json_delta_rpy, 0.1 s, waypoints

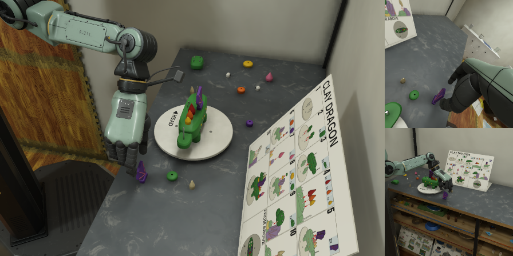R 312 -434 90, 0 0 -100, -55 -84 0, 31, tips 19 22 148, 19 91 150, 8 52 90, -13 48 79. Base. Camera 251 -992 715, 24 68 -69, 94 -34 -1

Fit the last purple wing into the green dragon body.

{"arm": {"position": {"x": 0.1, "y": 0.1, "z": -6.2}, "rotation": {"roll": 0.0, "pitch": 0.0, "yaw": 0.1}, "grip": 0.26, "thumb": {"thumb_x": 0.1, "thumb_y": 0.0, "thumb_z": 0.0}, "index": {"index_x": -0.1, "index_y": -0.2, "index_z": 0.0}, "middle": {"middle_x": 0.0, "middle_y": 0.0, "middle_z": 0.4}, "ring": {"ring_x": 0.0, "ring_y": 0.0, "ring_z": -0.4}}}
